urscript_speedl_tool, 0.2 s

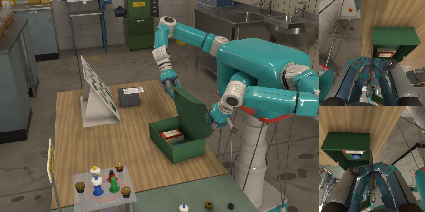R 52 608 1407, 27 82 -51, 89 -42 -19, 5, tips 0 -8 124, 11 0 124, 0 10 124, -9 0 125. L 191 608 1104, -24 82 52, -40 41 -82, 6, tips 0 10 124, 10 0 125, 0 -10 124, -9 0 125. Base. Camera 777, -1 43 90, 100 3 0

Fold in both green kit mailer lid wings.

speedl(in_tool([-0.034, -0.029, 0.001, -0.21, 0.29, -0.58]), a=5) # right
rq_move(255) # right
set_thumb([0.000, 0.076, -0.062]) # right
set_index([-0.118, 0.000, -0.096]) # right
set_middle([0.000, -0.108, -0.094]) # right
set_ring([0.123, 0.000, -0.101]) # right
speedl(in_tool([-0.035, 0.027, 0.006, 0.28, 0.35, 0.65]), a=5) # left
rq_move(255) # left
set_thumb([0.000, -0.087, -0.060]) # left
set_index([-0.116, 0.000, -0.101]) # left
set_middle([0.000, 0.106, -0.093]) # left
set_ring([0.118, 0.000, -0.101]) # left
set_base([0.000, 0.000, 0.00])
